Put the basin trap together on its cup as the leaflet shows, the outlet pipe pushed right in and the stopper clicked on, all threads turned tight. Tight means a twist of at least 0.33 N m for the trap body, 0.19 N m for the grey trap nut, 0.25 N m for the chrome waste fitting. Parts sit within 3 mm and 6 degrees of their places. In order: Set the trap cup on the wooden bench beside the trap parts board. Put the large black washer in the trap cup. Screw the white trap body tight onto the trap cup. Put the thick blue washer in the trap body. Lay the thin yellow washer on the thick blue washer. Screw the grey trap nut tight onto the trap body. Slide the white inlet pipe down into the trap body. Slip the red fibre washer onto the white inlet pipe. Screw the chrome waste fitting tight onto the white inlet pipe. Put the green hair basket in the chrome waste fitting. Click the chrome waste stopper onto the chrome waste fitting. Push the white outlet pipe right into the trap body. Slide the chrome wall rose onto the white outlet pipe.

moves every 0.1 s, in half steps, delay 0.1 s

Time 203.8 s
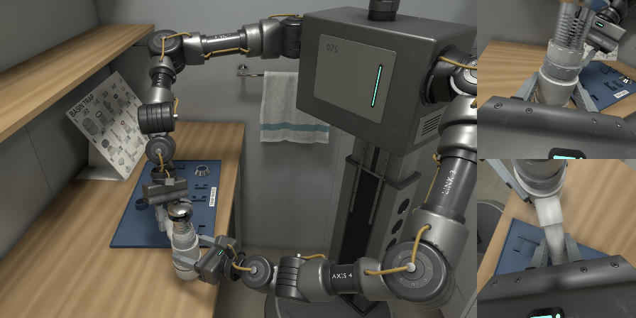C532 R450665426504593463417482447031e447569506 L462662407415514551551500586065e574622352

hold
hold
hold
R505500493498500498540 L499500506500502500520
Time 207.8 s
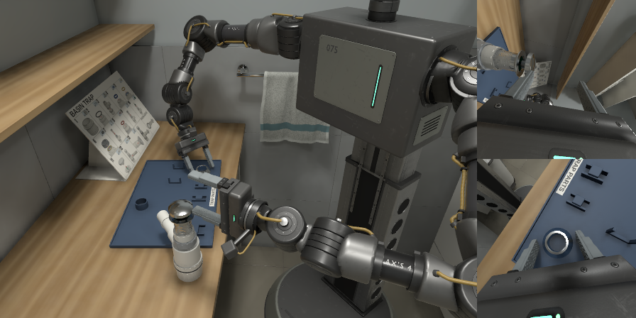C532 R465679513536583457424500436072e466572577 L473614400414500551500400500085e590614337

hold
R502500498500500500460
R502500498500500500460
R500500500500500500460
R500500500500500500460
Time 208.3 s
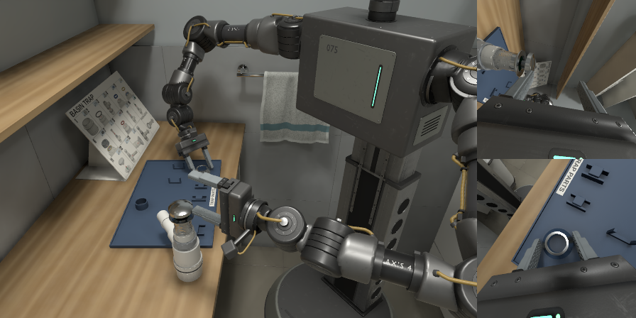C532 R465679513536583457424500435059e465573576 L473614400414500551500400500085e590614337

R500496500500502500490
R500474498502506498490
R499448492505512493490
R500424469514530480500
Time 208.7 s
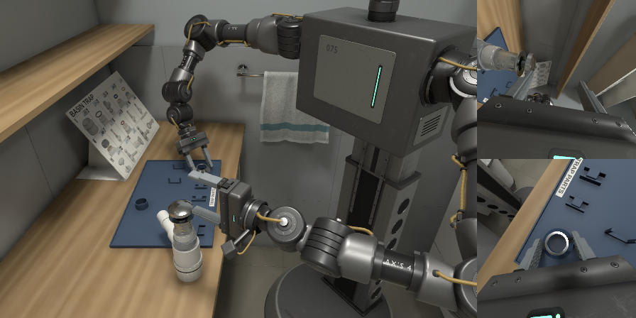C532 R465676513536583457422501438058e466572577 L473614400414500551500400500085e590614337

R500412445521548465500
R499410418526558458500
R497418404529558454500
R497424394531558453500
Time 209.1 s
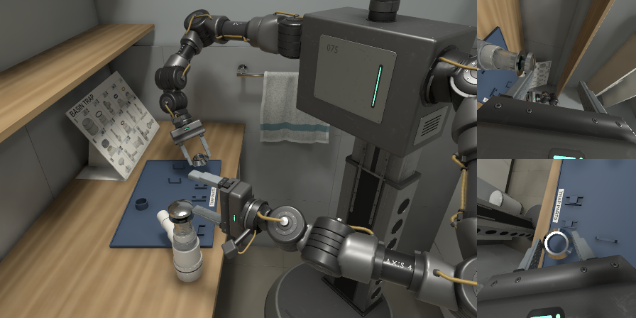C532 R465659501540580457409528469058e466568577 L473613400414500551500400500085e590614337

R498428390533558453500
R498432388535558456500
R497436386535558456500 L502500500
R497440386535556454500
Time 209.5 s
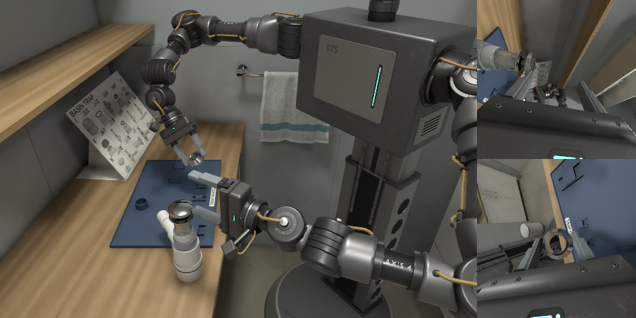C532 R464644478548576457420559514058e457565563 L473614400414500551500400500085e590614337

R497442384537556454500e464486408
R497444384539554454500e467490404
R497446382541554453500e472496399
R500450380544554451500
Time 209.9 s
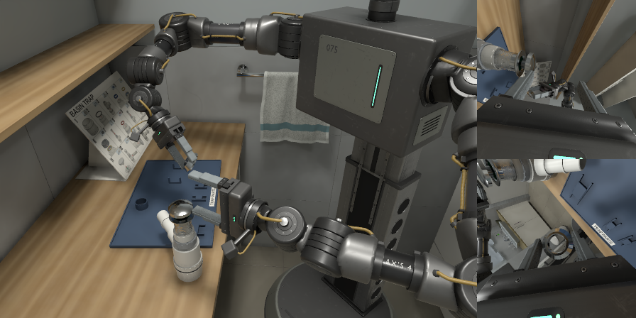C532 R463632454556571456456570557058e449563545 L473614400414500551500400500085e590614337

R498452380545552453500
R500454380547550454500
R502456378549552452500
R508460377552552451500
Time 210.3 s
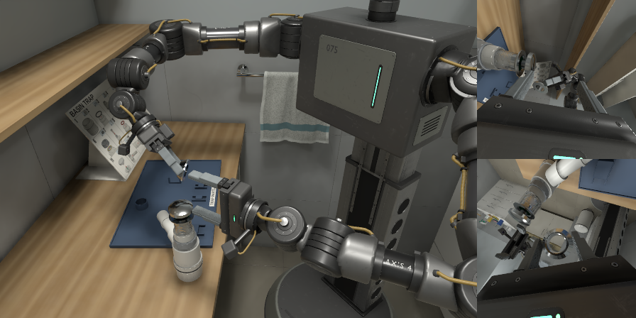C532 R463623430563565457504553585058e446563521 L473614400414500551500400500085e590614337

R516464379554550449500
R529474396551544453500
R542482414546538460500
R545490443529524475500
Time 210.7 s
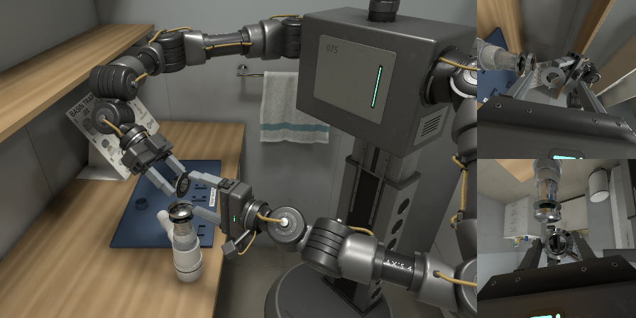C532 R467616406570557458545511589058e449565495 L473614400414500551500400500085e590614337

R538496468
R523498488
hold
R500500500
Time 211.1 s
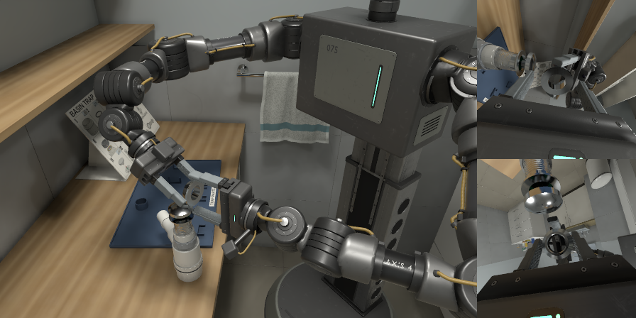C532 R474615400571556457552500586058e451568488 L473614400414500551500400500085e590614337

hold
hold
L500498500500500500460
L500498500500500500460
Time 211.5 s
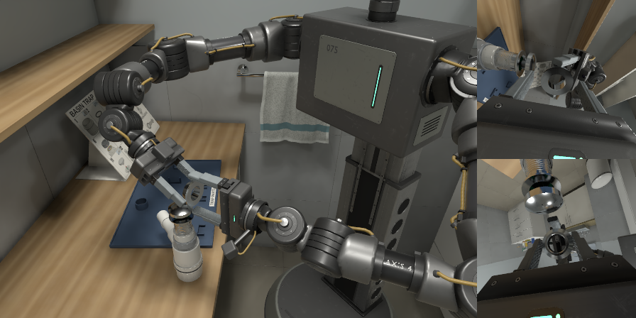C532 R473615400571556457552500586058e451568489 L473614400414500551500400500085e590614337

L500498500500500500460
L500498500500500500460
L500500500500500500460
L500500500500500500490
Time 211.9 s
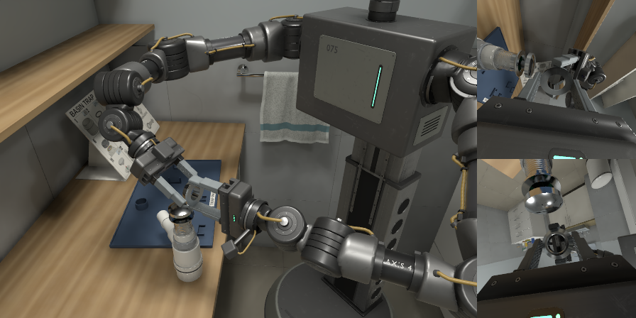C532 R473615400571556457552500586058e451568489 L473613400414500551500400500058e590614337

L502500502500500500490
L502500502500500500490
hold
L500498500
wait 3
R500500500500500500514
hold
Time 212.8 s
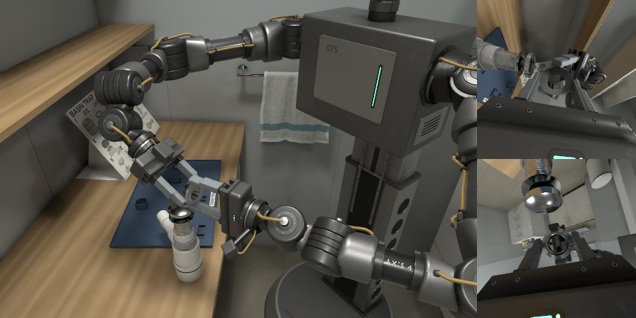C532 R473615400571556457552500586058e451568489 L473613400414500551500400500058e590614337

hold
hold
R500500500502500502500
R502502498508500514500
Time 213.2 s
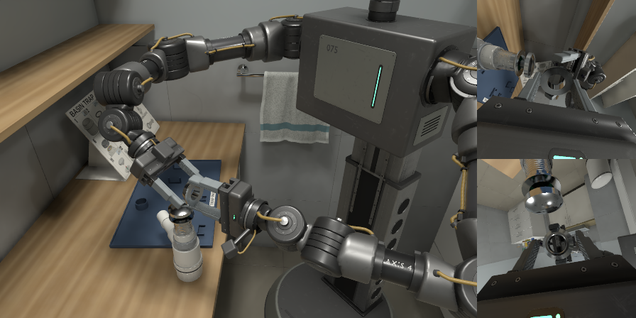C532 R473615400571556457552500586072e451568489 L473613400414500551500400500058e590614337

R504504499515500527500
R504504499525500543500
R504506499533500553500 L502500500
R504504499538500560500e536404437
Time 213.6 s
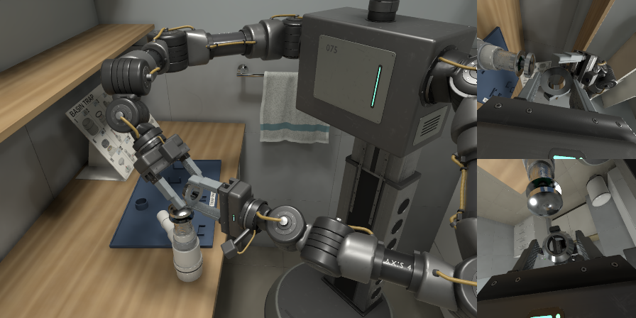C532 R474616400557575466552500586072e452562485 L473613400414500551500400500058e590614337

R502504498539500564500e555388425
R500500500539500566500e577380413
R500498500537500564500e599388404
R498496502536500559500e609414404
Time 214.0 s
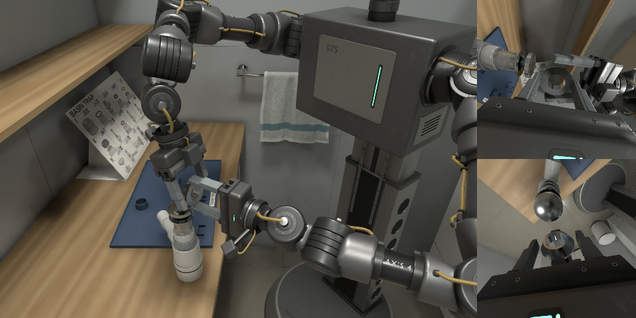C532 R474617400518598490552500586072e463541470 L473613400414500551500400500058e590614337

R498494502531500552500e610440410
R498494502525500541500
R500496502517500530500e573480448
R500498502509500516500
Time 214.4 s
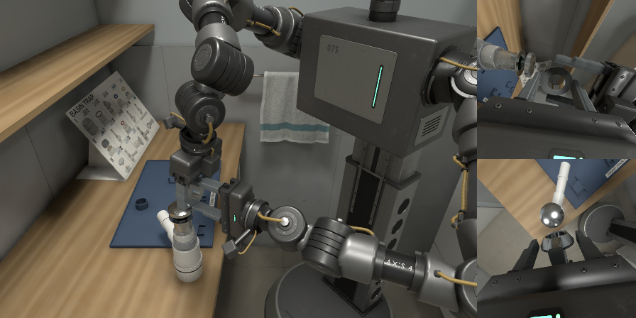C532 R474616400484598510552500585072e484527453 L473613400414499551500400500058e590614337

hold
hold
hold
hold
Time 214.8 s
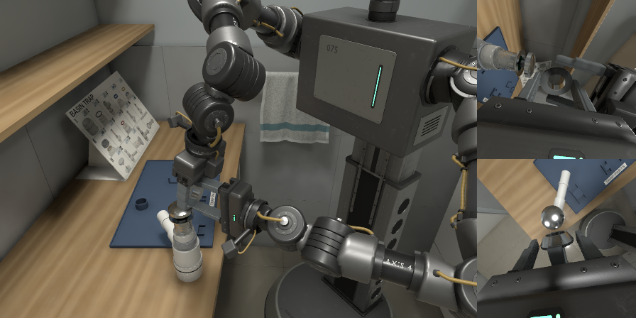C532 R474616400479597513552500585072e489526449 L473613400414500551500400500058e590614337

hold
hold
R502500500
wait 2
R500500500500500500460
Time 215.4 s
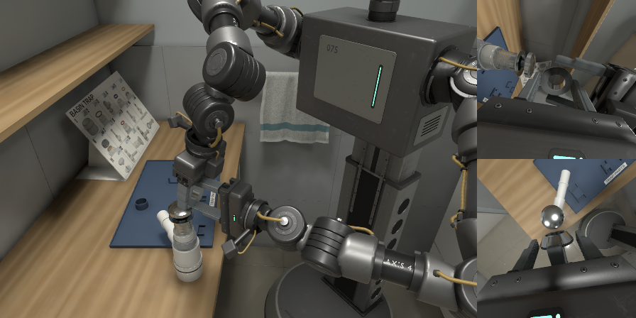C532 R474616400480597512552500585072e489526449 L473613400414500551500400500058e590614337

R500500500500500500460
R500500500500500500460
R500500500500500500490
R500500500500500500490
